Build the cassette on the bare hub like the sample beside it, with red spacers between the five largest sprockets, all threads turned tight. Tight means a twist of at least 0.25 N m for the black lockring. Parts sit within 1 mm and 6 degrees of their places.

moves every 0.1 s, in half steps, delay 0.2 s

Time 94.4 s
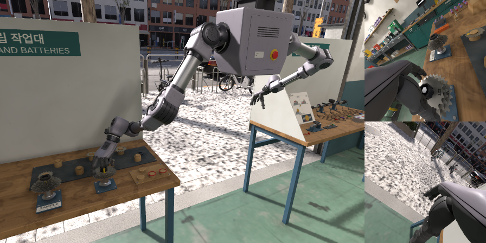C520 R646608652500600500453500588096t515488623i526605624m505606625r484606622l460602603e701518575 L410646482500600499551501586094t515508624i526398625m505399625r489460566l473462559e485565461

L522450507t500490500i499510500m500510500
L550456519t500490500i499510500m500511500
L575476530500502500500t500489500i499510500m500511500
L591492536t500490500i499510500m500510500
L601500539t500496500i500502500m500502500
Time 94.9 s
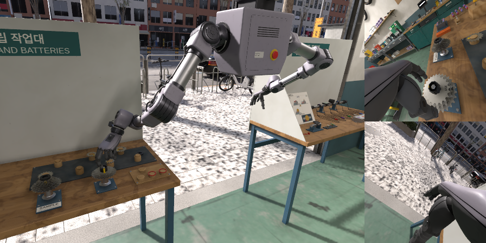C520 R646608652500600500453500588096t515488623i526605624m505606625r484606622l460602603e701518575 L419636486499600499552501586067t515495625i524412625m505412625r489460566l473462559e487562451

L602502541500500500500t500501500i500501500m500501500
L599502540t500499500i500502500m500502500
L599504540t500499500i500501500m500502500
L595518538t500494500i500503500m500503500r500500499l500500499
L590534537500500500500t500499500i500501500r500500501l500500501
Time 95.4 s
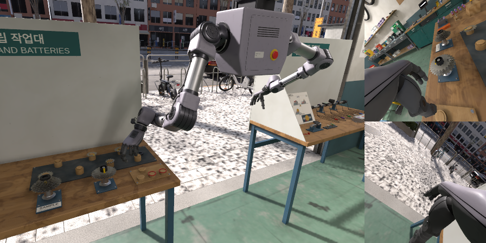C520 R646608652500600500453500588096t515488623i526605624m505606625r484606622l460602603e701518575 L446636496499600499552502585057t515490625i524418625m505418625r489460566l473462559e508572454

L576558532t500498500r500500501
L562574525r500500501
L540574516
L524564510500502500500
L510550503
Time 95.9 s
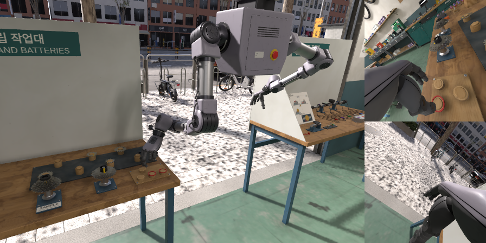C520 R646608652500600500453500588096t515488623i526605624m505606625r484606622l460602603e701518575 L464651503499600498552502585053t515487625i524419625m505419625r489460567l473462560e528578467

L504538499500500500500
L500518500
hold
L500500500
hold
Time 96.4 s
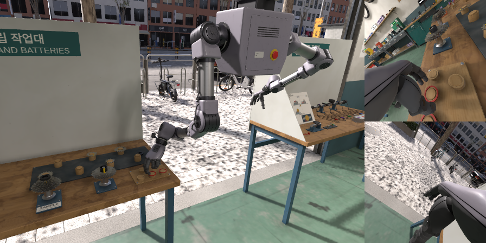C520 R646608652500600500453500588096t515488623i526605624m505606625r484606622l460602603e701518575 L465659504499600498553502585053t515487625i524419625m505419625r489460567l473462560e529579470

hold
L500506500
L500512500
L500516500
L500516500
L500516500
L500514500
L500508500
